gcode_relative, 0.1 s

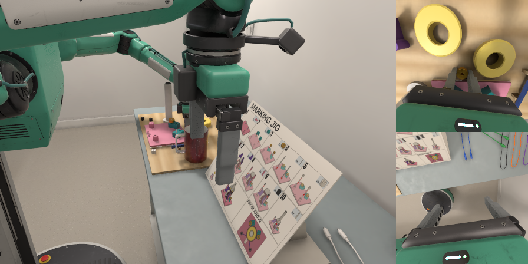R 425 -549 384, 0 0 -100, 0 -100 0, 110. L 597 255 23, 0 0 -100, -16 -99 0, 27. Base. Camera 313 -871 579, 26 86 -44, 96 -27 2

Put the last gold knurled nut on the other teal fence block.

T2 G91 G1 X0.0 Y0.0 Z6.0 A0.0 B0.0 C0.0 S18.5
